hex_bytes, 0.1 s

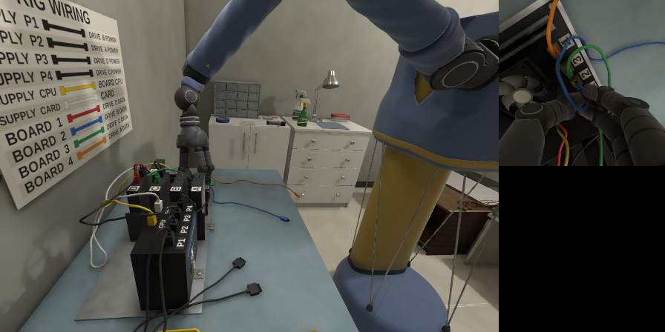R -145 351 628, 15 93 -33, 86 -28 -42, 0, tips 0 -8 176, 15 10 179, -15 5 177. Base. Camera 1231, 3 41 91, 100 -7 0

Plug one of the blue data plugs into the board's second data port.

8037F8804800800800FFF800800800800800800800800800800800800
